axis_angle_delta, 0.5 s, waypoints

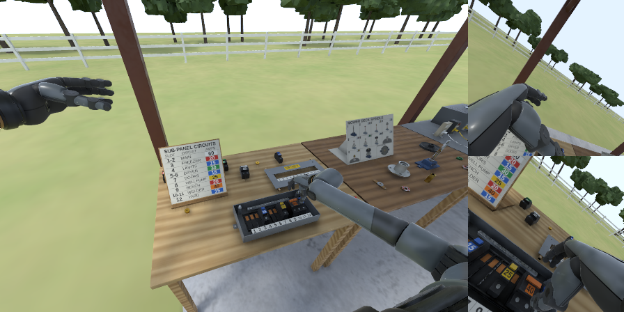R 548 -470 129, 1 1 -100, 100 -2 1, 67, tips 17 5 124, 27 88 125, 6 88 125, -13 40 65. L 587 137 641, 19 -94 -27, -98 -18 -5, 96, tips 17 13 122, 29 -106 124, 6 -107 125, -18 -107 121. Base. Camera 133 -26 766, 76 -24 -61, -30 -95 0

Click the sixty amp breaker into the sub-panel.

right position: 0.0 0.0 0.0; rotation: 0.46 0.89 -0.03 0.1; gripper: 6.9; thumb: 0.0 -0.2 0.0; index: 0.0 0.1 0.0; middle: 0.0 0.1 -0.1; ring: 0.0 0.0 0.2
left position: 0.0 0.0 0.0
base: -0.1 0.0 -2.0
